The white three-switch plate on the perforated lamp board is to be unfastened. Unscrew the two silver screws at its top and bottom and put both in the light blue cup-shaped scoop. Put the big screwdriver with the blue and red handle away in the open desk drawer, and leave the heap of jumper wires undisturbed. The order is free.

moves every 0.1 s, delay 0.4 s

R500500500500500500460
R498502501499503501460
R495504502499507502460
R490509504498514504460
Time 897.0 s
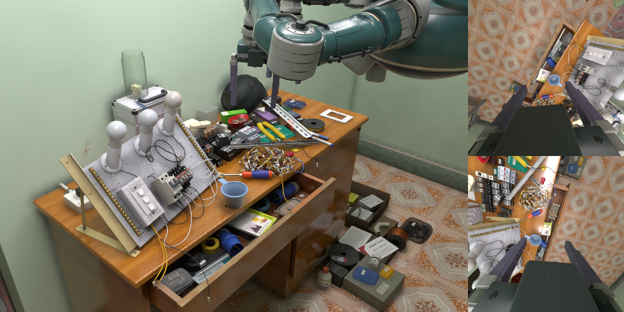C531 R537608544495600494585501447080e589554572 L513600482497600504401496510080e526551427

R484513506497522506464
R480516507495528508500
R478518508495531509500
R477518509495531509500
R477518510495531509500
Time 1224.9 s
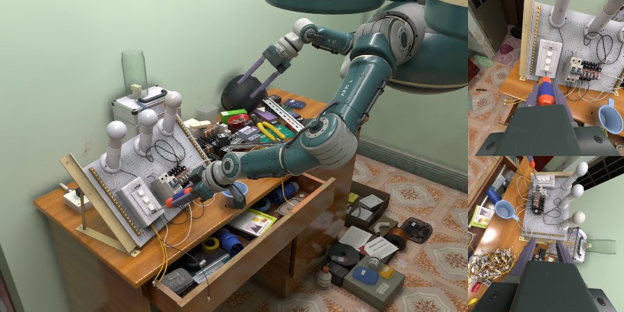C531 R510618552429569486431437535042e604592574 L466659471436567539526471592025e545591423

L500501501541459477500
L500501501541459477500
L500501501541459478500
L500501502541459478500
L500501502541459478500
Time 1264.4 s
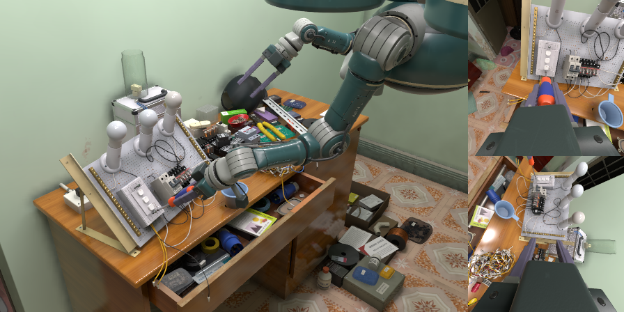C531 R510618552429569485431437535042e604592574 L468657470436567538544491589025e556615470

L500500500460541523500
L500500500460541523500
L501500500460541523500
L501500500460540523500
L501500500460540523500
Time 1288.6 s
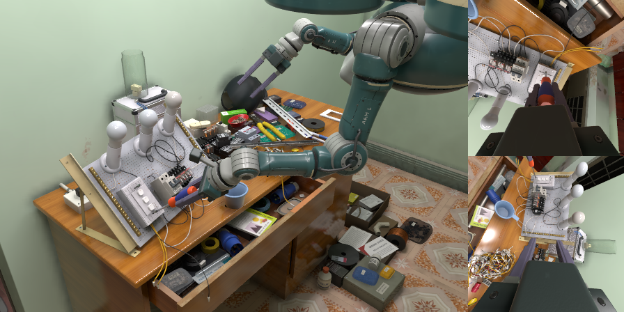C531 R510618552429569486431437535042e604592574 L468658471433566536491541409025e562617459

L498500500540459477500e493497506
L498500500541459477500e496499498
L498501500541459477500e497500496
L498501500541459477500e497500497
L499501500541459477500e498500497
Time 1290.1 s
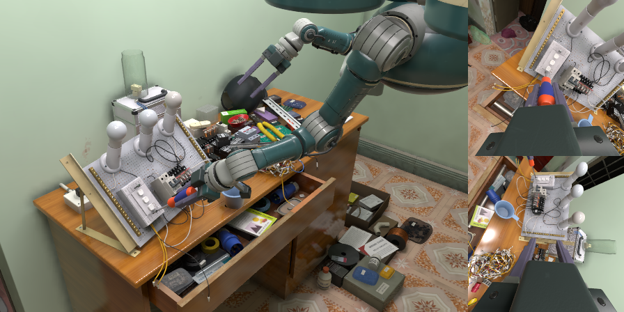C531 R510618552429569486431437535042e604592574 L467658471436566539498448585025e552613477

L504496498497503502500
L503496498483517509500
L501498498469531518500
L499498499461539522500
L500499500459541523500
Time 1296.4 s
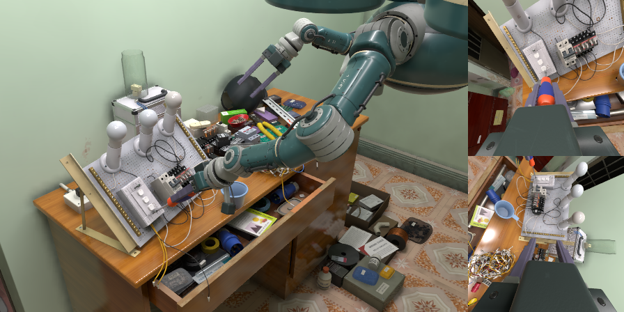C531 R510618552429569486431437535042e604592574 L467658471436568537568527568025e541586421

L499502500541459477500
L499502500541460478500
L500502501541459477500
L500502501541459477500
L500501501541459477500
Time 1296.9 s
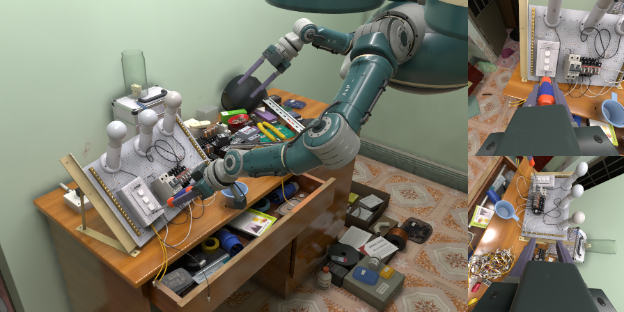C531 R510618552429569485431437535042e604592574 L467658471436566539532478592025e545590421

L500501502541459477500
L500501502541459477500
L500501502541459478500
L500501502540460478500
L499501502541460478500
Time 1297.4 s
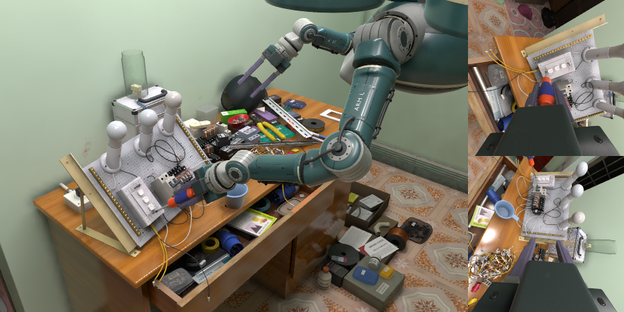C531 R510618552429569486431437535042e604592574 L467658470435565539453425547025e554600425

L499500502541459478500e508518535
L499500502541459477500
L499500502541459477500
L499500502541459478500
L499500502540459478500
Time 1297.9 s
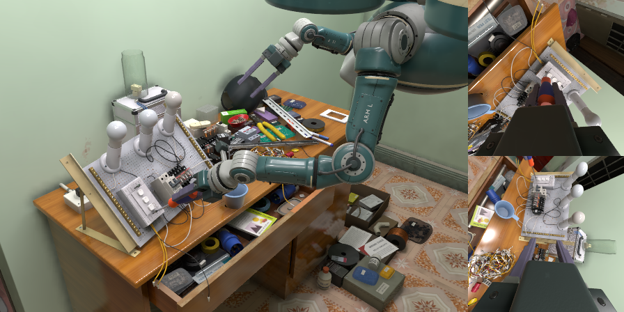C531 R510618552429569486431437535042e604592574 L468659471434564538427454449025e562611438

L498500502540460478500e494503536
L498499502541460477500
L498499502541459477500
L498500501540459477500
L498500501541459477500
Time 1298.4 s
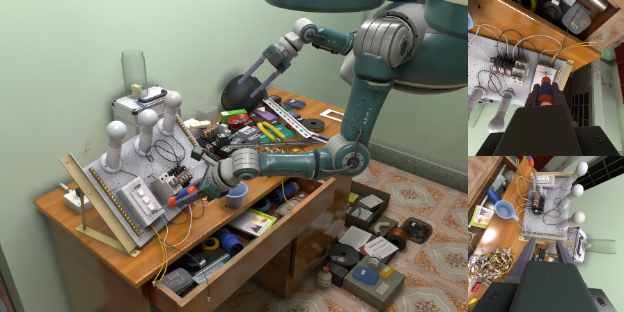C531 R510618552429569486431437535042e604592574 L468658471433565536483534407025e563617456

L498500501540460478500e489495518
L498500501540460477500e493497506
L498500500541459477500e496499498
L498501500541459477500e497499496
L499501500541459477500e497500497
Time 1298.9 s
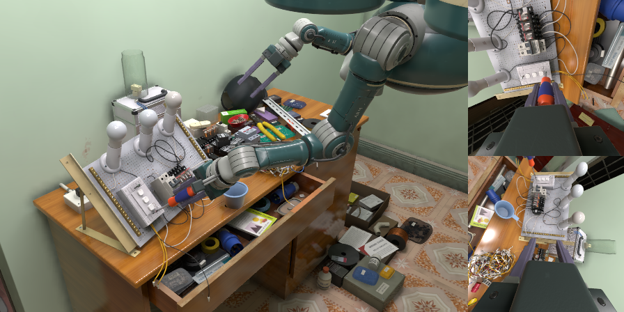C531 R510618552429569486431437535042e604592574 L468658471435567536559574468025e558616471

L499501500541459477500e497500496
L499501500541460477500e497500497
L499501500541460477500e496499499
L499501500541460476500
L499501500541459476500
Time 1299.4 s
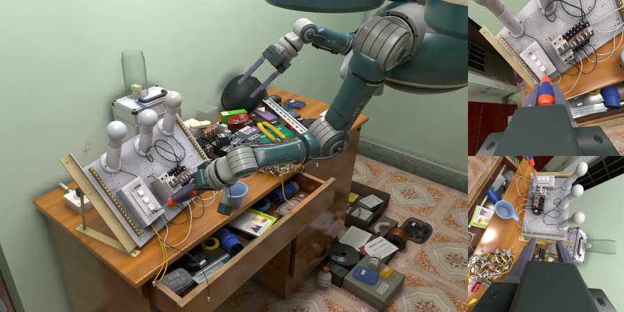C531 R510618552429569485431437535042e604592574 L467658471436567537570532564025e556615473

L499501500538462478500
L499501501524476486500
L499501501
L499501501502499499500
hold
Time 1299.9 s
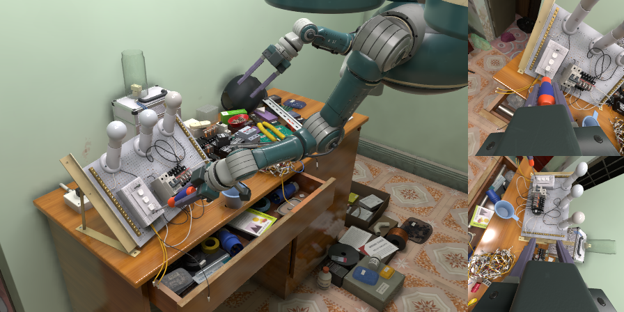C531 R510618552429569486431437535042e604592574 L467658471436566539505453588025e553614476

hold
L501498500
L504496498497504502500
L503496498483517509500
L501497498468531518500
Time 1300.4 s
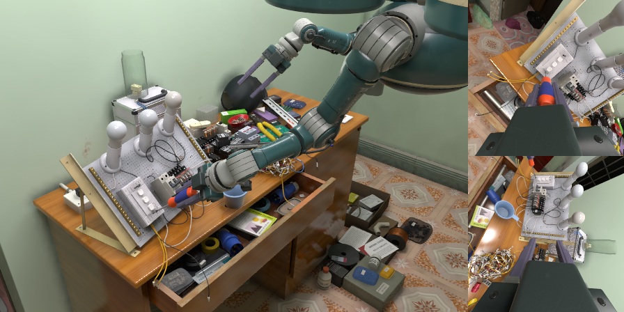C531 R510618552429569485431437535042e604592574 L467658470435566539487440579025e551612479

L499498499461539523500
L500499500460541523500
L500499501459541523500
L500499501459541524500
L500499501460541524500
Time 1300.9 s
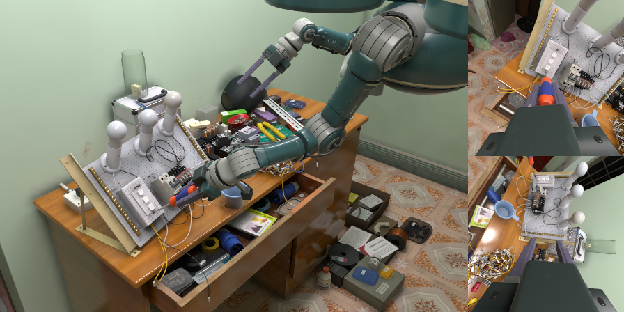C531 R510618552429569486431437535042e604592574 L468657470436567539521467592025e554614476

L500500501460541523500
L501500501459540523500
L501500500460540523500
L501500500460540523500
L500500500459541523500
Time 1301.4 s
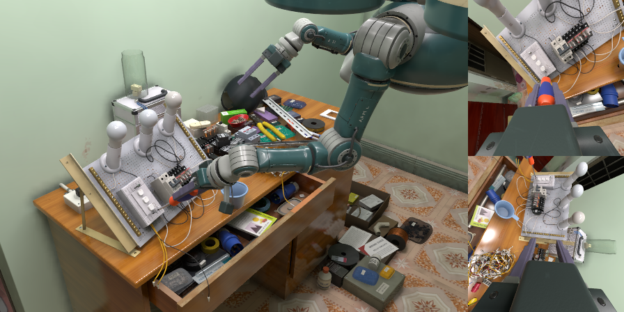C531 R510618552429569485431437535042e604592574 L468657471436567537575546547025e560617462

L501500500459541523500
L501500500460541523500
L501501499460541522500
L500501499459541523500
L500500499460541523500
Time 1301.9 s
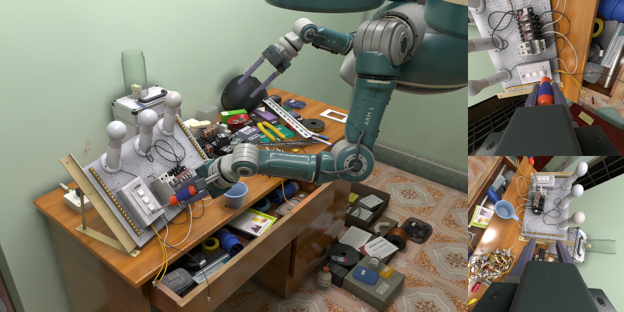C531 R510618552429569485431437535042e604592574 L469657471434567535546573449025e564615447

L500500499460541523500
L500500499459541523500
L500500499459540523500
L500500499460540522500
L500500499460540522500
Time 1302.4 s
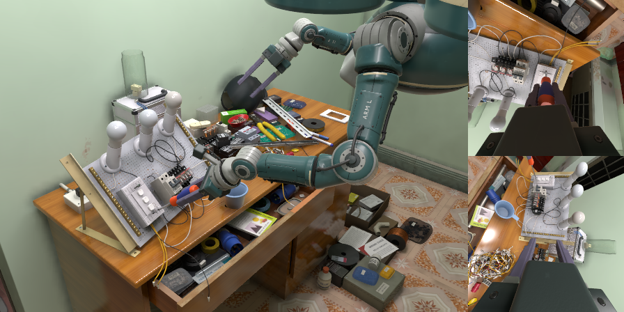C531 R510618552429569485431437535042e604592574 L469657471433565537467518407025e560607431

L499500499460541522500e485482492
L499500499460541522500e491489496
L499499499460540522500e494493498
L499499500460540523500e493494499
L499499500460541523500e495494499
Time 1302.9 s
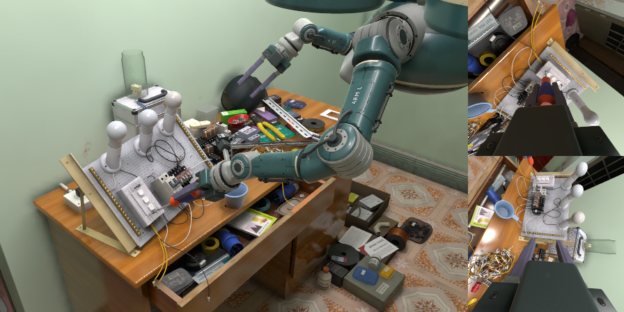C531 R510618552429569485431437535042e604592574 L469657470434564538425442468025e552595421

L499498500459541523500
L499499500459541523500e495495499
L499499501459541523500e497498500
L499499501460540523500e498499500
L500499501459541523500
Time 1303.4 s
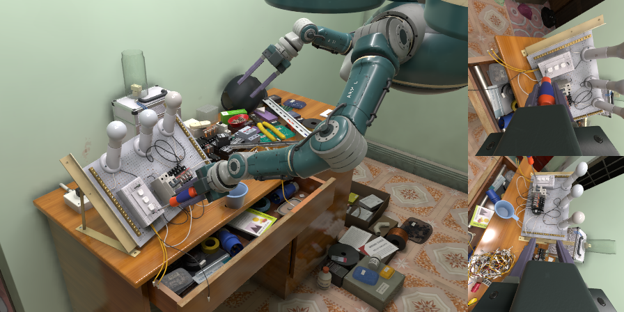C531 R510618552429569486431437535042e604592574 L468657470436565540467429563025e548590420

L500499500459541523500e492490499
L500499501461539522500
L499501501476525514500
L498502501491509505500
L498501501
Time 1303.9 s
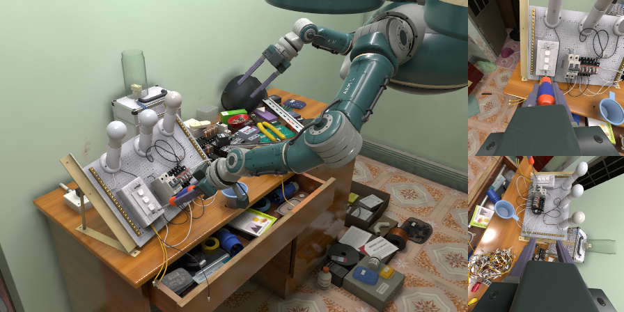C531 R510618552429569486431437535042e604592574 L468657470436567538547494588025e545588420

hold
hold
L500500499500500500500
hold
L499500500
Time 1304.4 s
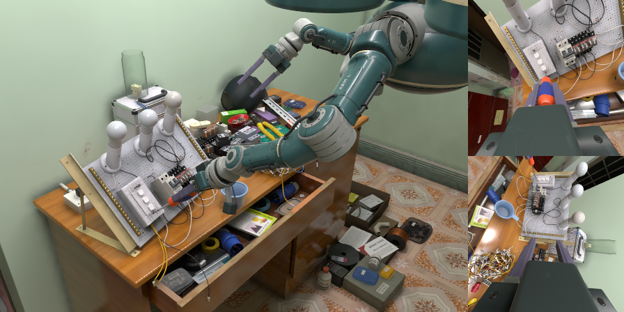C531 R510618552429569486431437535042e604592574 L468657471436567538568527568025e542585420

L498501501
L498501501
L499502501
L499501501
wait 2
L499501500516484491500
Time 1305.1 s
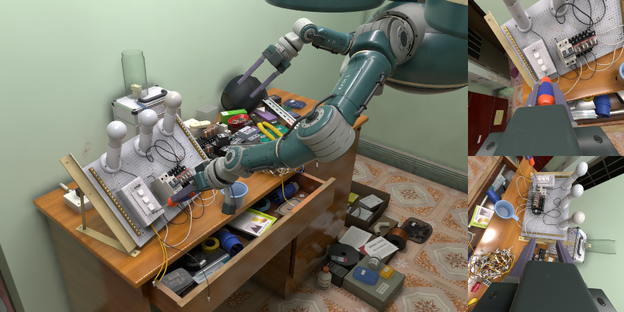C531 R510618552429569486431437535042e604592574 L467658471436567537568527568025e542586421

L499501500532467482500
L499501500540459478500
L499501500541459478500
L499502500542459477500
L499502500542459477500
L499502500541459477500
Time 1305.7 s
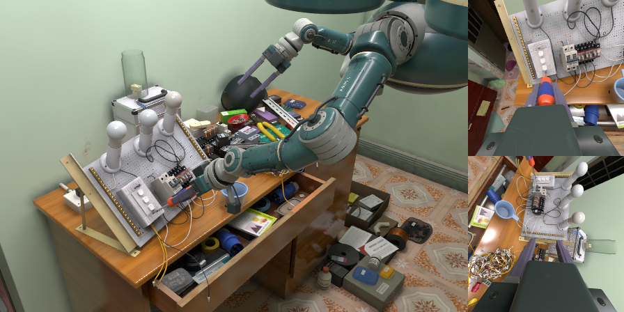C531 R510618552429569485431437535042e604592574 L467658471436567538553503585025e543588421

L500501501541458477500
L500501501541458477500
L500501501542458477500
L500501501541459477500
L500501502541458477500
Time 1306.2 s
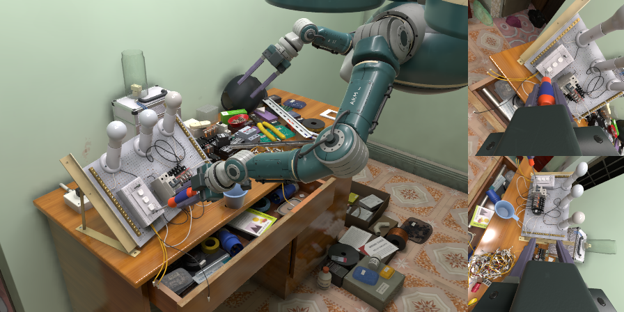C531 R510618552429569485431437535042e604592574 L467658470436565540476434571025e551597423

L500501502541459478500
L500501502541459478500
L499501502542459477500e505515536
L499500502541459477500
L499500502541459478500
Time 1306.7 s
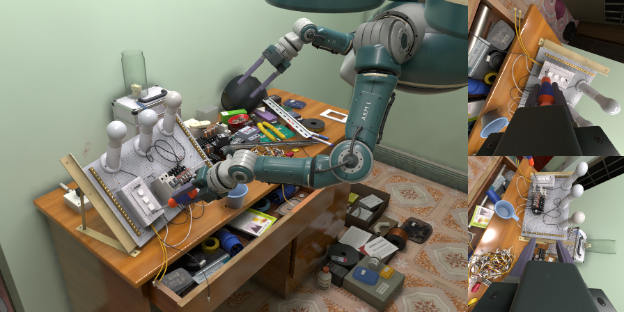C531 R510618552429569486431437535042e604592574 L468658471434565538425437478025e560609435

L499500502541459477500
L499500502541459477500
L498500501541459477500
L498500501541459477500e490499534
L498500501541458477500
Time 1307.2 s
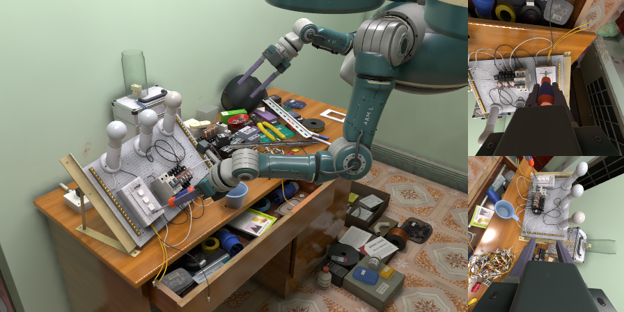C531 R510618552429569486431437535042e604592574 L468658471433565537459509409025e563616452

L498500501540458477500
L498500501541459477500e489494519
L498500500541459477500e492496508
L498500500541459477500e497499498
L498501500541458477500e499500495
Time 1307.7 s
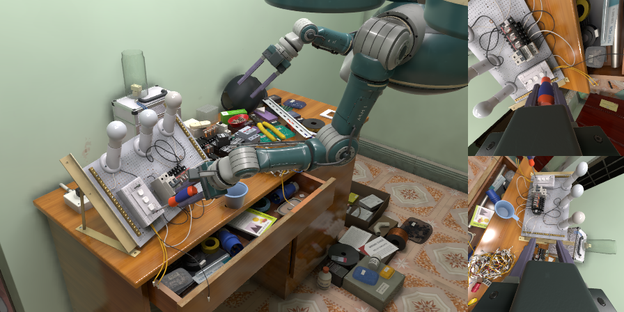C531 R510618552429569486431437535042e604592574 L468658471435567536539570441025e559617469

L499501500540459477500e499500496
L499501500541459477500e497499499
L499501500541459477500e497500499
L499501500541459477500e497500499
L499501500541459476500
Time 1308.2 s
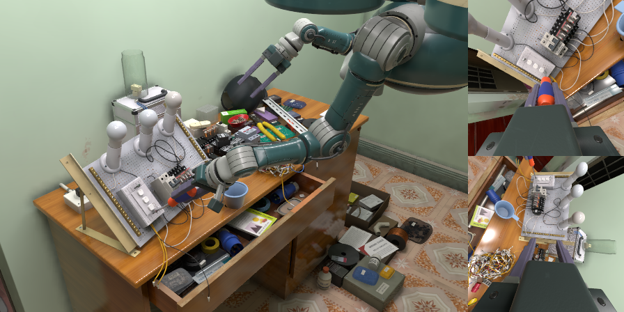C531 R510618552429569485431437535042e604592574 L467658471436567537576552538025e556615472

L499501499541459477500
L499502500539462478500
L499502500525476486500
L499501501509490494500
hold
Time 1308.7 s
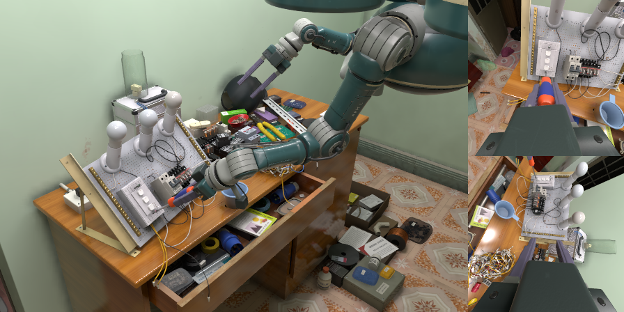C531 R510618552429569485431437535042e604592574 L467658471436566539530475592025e555615473

hold
L499501500500501500500
hold
hold
L502498499
